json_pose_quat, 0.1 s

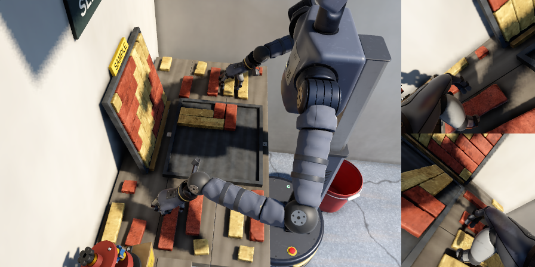R 313 -305 54, 8 0 -100, 100 1 8, 56, tips 15 11 124, 24 82 125, 6 82 125, -10 40 64, -21 39 57. L 484 376 54, -2 0 -100, -100 -3 2, 56, tips 15 -11 124, 24 -83 126, 7 -83 125, -10 -40 66, -22 -39 60. Base. Camera 327 996 1176, 6 -66 -75, -99 -12 2
{"right": {"position": [0.313, -0.305, 0.054], "rotation": [0.027, 0.702, 0.711, 0.027], "gripper": 0.056, "thumb": [0.015, 0.011, 0.124], "index": [0.024, 0.082, 0.125], "middle": [0.006, 0.082, 0.125], "ring": [-0.010, 0.040, 0.064], "little": [-0.021, 0.039, 0.057]}, "left": {"position": [0.484, 0.376, 0.054], "rotation": [0.008, 0.717, -0.697, -0.008], "gripper": 0.056, "thumb": [0.015, -0.011, 0.124], "index": [0.024, -0.083, 0.126], "middle": [0.007, -0.083, 0.125], "ring": [-0.010, -0.040, 0.066], "little": [-0.022, -0.039, 0.060]}, "base": [0.000, 0.000, 0.000]}

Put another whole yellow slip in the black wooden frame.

{"right": {"position": [0.318, -0.362, 0.053], "rotation": [0.009, 0.701, 0.713, 0.007], "thumb": [0.015, 0.010, 0.124], "middle": [0.006, 0.083, 0.125], "ring": [-0.010, 0.040, 0.066], "little": [-0.021, 0.039, 0.059]}, "left": {"position": [0.485, 0.385, 0.055], "rotation": [0.007, 0.717, -0.697, -0.008], "index": [0.024, -0.084, 0.126], "little": [-0.021, -0.039, 0.060]}}
